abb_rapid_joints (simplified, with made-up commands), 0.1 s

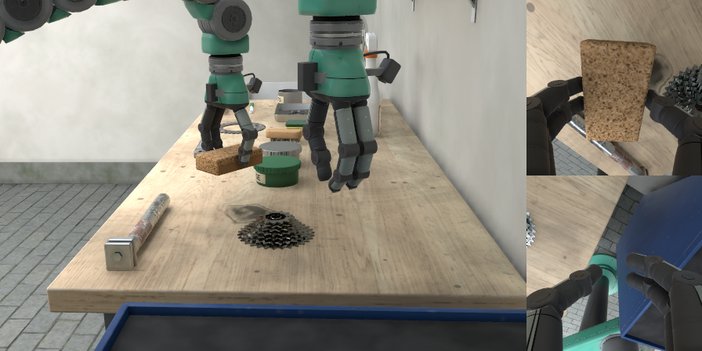R joints 27 5 -1 21 2 27 89, 501 -428 172, 0 0 -100, -43 -90 0, 24, tips 0 -21 146, 12 20 146, -12 20 147. L joints -16 19 -5 5 6 34 108, 704 -79 99, 0 0 -100, -14 -99 0, 57, tips 0 38 145, 12 -36 147, -12 -36 146. Camera -90 -794 379, 75 60 -29, 62 -78 -2
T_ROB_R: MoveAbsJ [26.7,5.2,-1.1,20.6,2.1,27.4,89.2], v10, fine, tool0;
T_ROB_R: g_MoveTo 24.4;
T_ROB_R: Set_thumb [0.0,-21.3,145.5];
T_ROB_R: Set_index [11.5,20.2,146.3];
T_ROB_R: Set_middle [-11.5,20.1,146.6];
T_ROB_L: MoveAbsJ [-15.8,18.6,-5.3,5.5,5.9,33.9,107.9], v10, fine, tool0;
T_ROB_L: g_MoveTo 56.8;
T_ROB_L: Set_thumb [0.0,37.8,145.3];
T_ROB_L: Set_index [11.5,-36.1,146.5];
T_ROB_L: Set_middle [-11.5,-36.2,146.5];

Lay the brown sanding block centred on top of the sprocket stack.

T_ROB_R: Set_thumb [0.0,-20.8,145.5];
T_ROB_R: Set_index [11.5,19.5,146.2];
T_ROB_R: Set_middle [-11.5,20.0,146.6];
T_ROB_L: MoveAbsJ [-18.0,19.1,-6.6,4.6,7.2,34.5,108.4], v400, fine, tool0;
T_ROB_L: g_MoveTo 41.8;
T_ROB_L: Set_thumb [0.0,23.1,142.5];
T_ROB_L: Set_index [11.5,-25.2,144.6];
T_ROB_L: Set_middle [-11.5,-24.5,144.7];
